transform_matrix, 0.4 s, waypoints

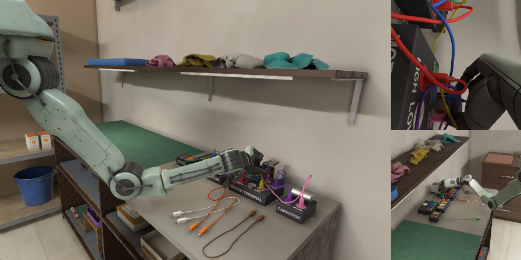R 795 -327 80, 78 -36 -51, 54 80 27, 0, tips 21 41 129, 26 66 132, 8 54 76, -14 52 67. Base. Camera -25 -810 468, 65 72 -25, 75 -66 3
matrix: -0.306 0.541 0.783 0.795 0.483 0.797 -0.362 -0.327 -0.821 0.267 -0.505 0.080; gripper: 0.000; thumb: 0.021 0.041 0.129; index: 0.026 0.066 0.132; middle: 0.008 0.054 0.076; ring: -0.014 0.052 0.067
base: 0.000 0.000 0.000

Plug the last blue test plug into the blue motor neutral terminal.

matrix: -0.287 0.401 0.870 0.793 0.292 0.901 -0.319 -0.320 -0.912 0.163 -0.376 0.080; thumb: 0.023 0.049 0.126; index: 0.027 0.058 0.127
